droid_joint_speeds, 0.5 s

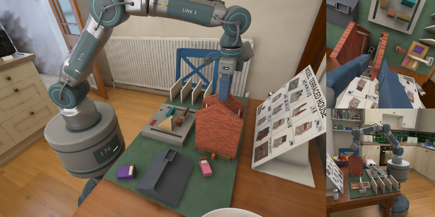R joints -27 38 68 0 74 17, 614 292 996, 0 -1 -100, -16 99 -1, 28. Torso joints 87. Base. Camera 774 -278 1341, -52 63 -57, 81 58 -9

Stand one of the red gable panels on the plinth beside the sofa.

[0.00, 0.01, 0.05, 0.00, -0.06, 0.00, 0.69, 0.000, 0.000, 0.000, 0.000]
